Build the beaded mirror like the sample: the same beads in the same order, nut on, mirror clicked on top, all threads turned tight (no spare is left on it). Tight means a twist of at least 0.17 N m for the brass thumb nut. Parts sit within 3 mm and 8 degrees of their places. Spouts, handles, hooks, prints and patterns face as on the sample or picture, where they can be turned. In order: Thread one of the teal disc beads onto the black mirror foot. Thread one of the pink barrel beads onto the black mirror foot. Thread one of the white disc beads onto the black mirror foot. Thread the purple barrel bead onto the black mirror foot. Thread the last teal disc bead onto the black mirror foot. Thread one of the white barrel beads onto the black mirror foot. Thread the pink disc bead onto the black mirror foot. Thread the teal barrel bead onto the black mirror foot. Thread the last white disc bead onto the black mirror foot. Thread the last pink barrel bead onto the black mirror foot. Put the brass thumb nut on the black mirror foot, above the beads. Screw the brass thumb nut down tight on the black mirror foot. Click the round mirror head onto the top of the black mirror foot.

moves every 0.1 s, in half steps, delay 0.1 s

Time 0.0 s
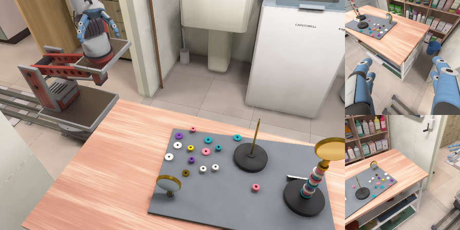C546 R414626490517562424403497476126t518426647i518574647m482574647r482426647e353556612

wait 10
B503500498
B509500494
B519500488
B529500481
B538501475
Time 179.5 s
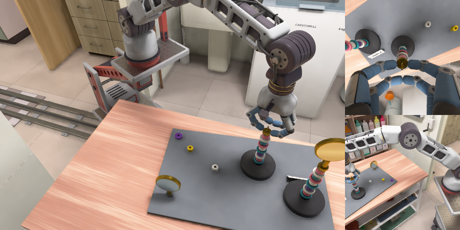C546 R558642367500600500421500562020t519482630i518518629m482508630r482493630e503565442

R500500500500498500500t500493501i500507500m500509500r500491500
Ri500508501m500514501r500486501
Rt500497500
Rt500501500i500502501
R499502502500486500500i500499500r500496500
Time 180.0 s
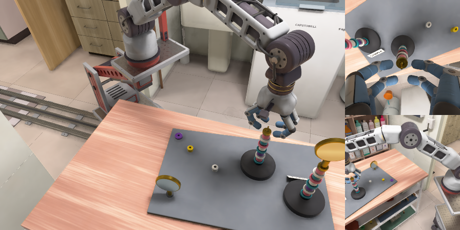C546 R558642367501600500421500561035t519475631i518526630m482521631r482480631e503565442

R496502502500462500500i500498500m500502500r500498500
R492502505500436500500i500497500
R488504504498412499500
R484506504497400501500
R483504501497396501500
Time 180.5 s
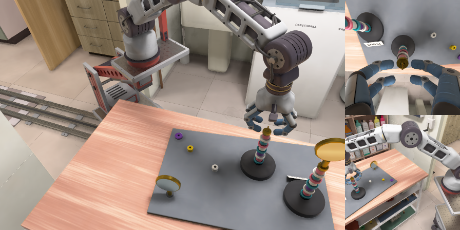C546 R556643368501600500401501513030t519477631i518524630m482523631r482477631e501562443

R485504498497396501500
R485504493500396500500
R488504493500404500500t500504500i500497500m500496500r500504500
R491504492497420501500t500505500i500495500m500495500r500505500
R494504494497446501500m500495500r500505500
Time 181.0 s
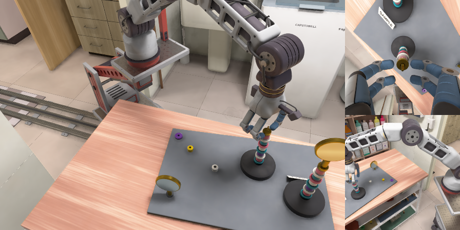C546 R553644367501600500428501430027t519479631i518522630m482522631r482479631e500562442

R498502496500474500500t500503500i500495500m500495500r500505500
Rt500503500i500501500m500495500r500505500
Rt500498500i500501500m500495500r500505500
Rt500497499m500495500r500505500
Rm500495500r500505500
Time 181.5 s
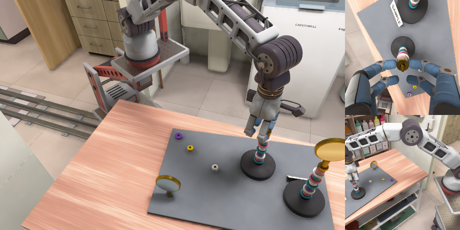C546 R552644366501600500442501419023t519481631i518520631m482514631r482486631e500562442

Rm500495500r500505500
Rm500495500r500505500
Rm500495500r500505500
Rt500504500i500497499m500497499r500502499
Rt500512495i500485493m500488491r500512491
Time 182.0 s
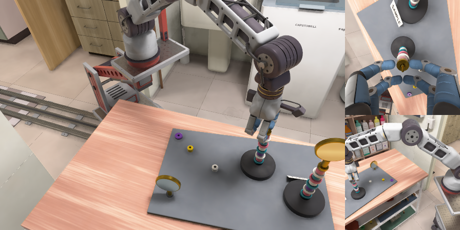C546 R552644366501600500442501419025t519479630i518520631m482507631r482493631e500562442

Rt500518490i500476485m500479482r500521482
R500504500t500518488i500472481m500476479r500524479
hold
R500502500t499518490i500472483m500475481r500525481
hold
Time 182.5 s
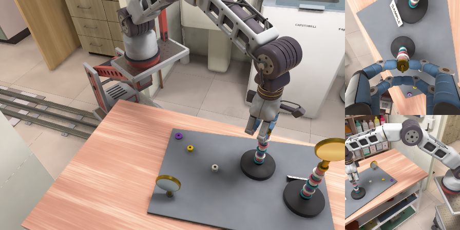C546 R552644366501600500442501419016t520485628i518517629m482505628r482495628e500562442

hold
hold
R499502502500504500500
R501502503500510500500
R501502503502516501500
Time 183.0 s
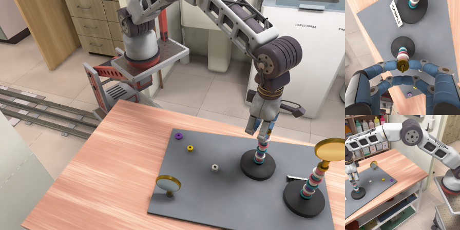C546 R552644366501600500440500420016t518485630i518517630m482505629r482495629e500562442

R501502503502518501500
R502504504500520500500
R502504504500520500500
R501502503500520500500
R501502503502520501500
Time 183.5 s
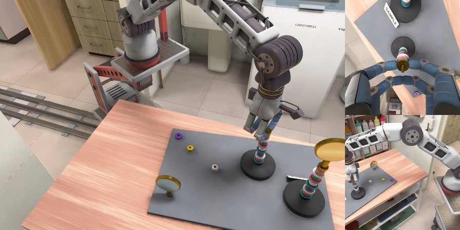C546 R553644366501600500428501431016t518485630i518517630m482505629r482495629e500562442

R502502504502522501500
R502504504500522500500t501518488i500472481m500475479r500525479
R502504504500520500500
R502502501500520500500
R503502502500522500500
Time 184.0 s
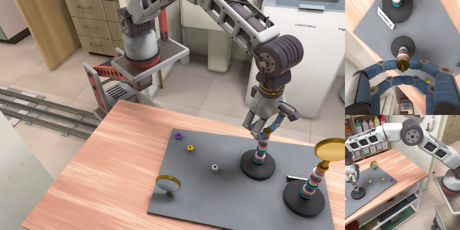C546 R553644367501600500416501445016t519485629i518517629m482505629r482495629e500562443

R503502502500522500500
R503502502502520501500
R502502501502520501500
R502502501500518500500
R502502501500514500500
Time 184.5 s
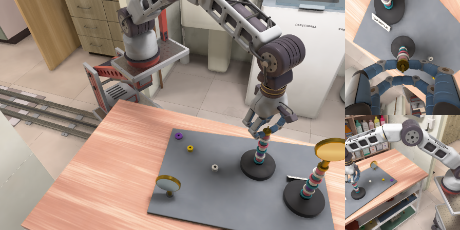C546 R554644367500600500408500462016t519485629i518517629m482505629r482495629e501562443

hold
hold
hold
R502502501501508498500
R502504501501518498500
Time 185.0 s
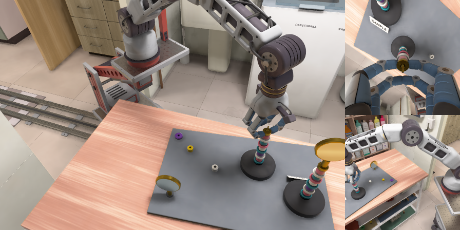C546 R554644367500600500406500466016t519485629i518517629m482505629r482495629e501562443

R503504502500526500500
R503504502502530501500
R503506502502532501500
R504506500500534500500
R506506501500534500500
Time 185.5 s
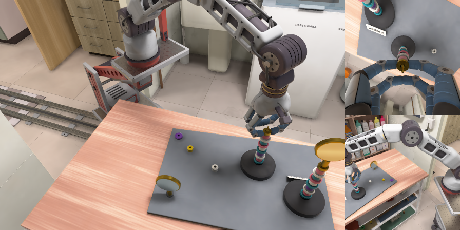C546 R555645368500600500401500490016t519485629i518517629m482505629r482495629e501562443

R504506500503532499500
R503508502503528499500
R502506501501522498500
R502506501500514500500i500473483
hold
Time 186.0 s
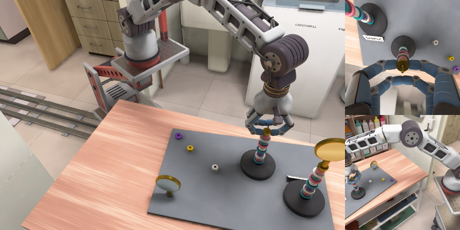C546 R556645368501600500401501514016t519485629i518517629m482505629r482495629e502563443

hold
R502506501503508499500
R502506501503518499500
R503508499502526501500
R504506500502530501500
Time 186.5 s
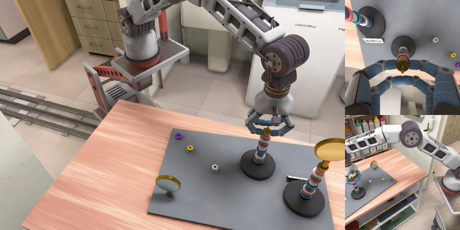C546 R557645368501600500403501523016t519485629i518517629m482505629r482495629e502564442

R504506500503532499500
R504508500501534498500
R504508500500534500500
R504508500502534501500
R503508499503528499500
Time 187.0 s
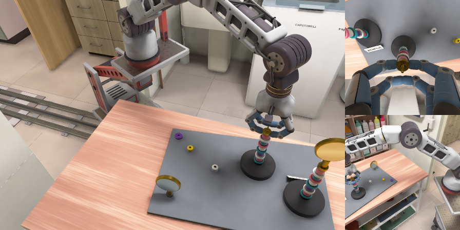C546 R558645367500600499413501549016t519485629i518517629m482505629r482495629e503565442

R503508499503522499500
R502508501502514501500
hold
hold
Rt499518489i501473484
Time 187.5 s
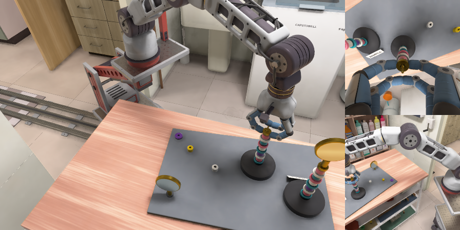C546 R559645367500600500420500560016t519485629i518517629m482505629r482495629e504566442

R499506502501500498500t499510495i501485493m500486491r500514491
R499506502501498498500t501500500i500499500m500499500r500501500
R501506503501494498500t501500500m500500501r500500501
R501504503500492500500t500500499i500499500m500500499r500499500
R499500502500492500500t500500499i500499500m500500499
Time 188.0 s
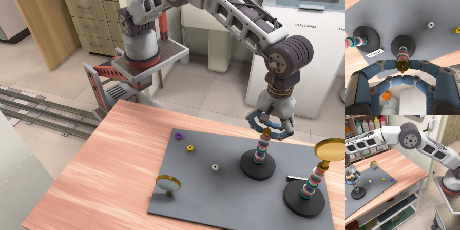C546 R558645367500600500418501558019t520483629i518518629m482507631r482493631e503565442

R499498502500494500500t500499500i500500499m500500499r500500499
Rt500496500i500504500m500504499r500496499
R500498500500498500500t500491501i500509501m500511500r500488500
R500500500t499490501i500509501m500515500r500485500
Rt499496501i500505501m500512501r500488501
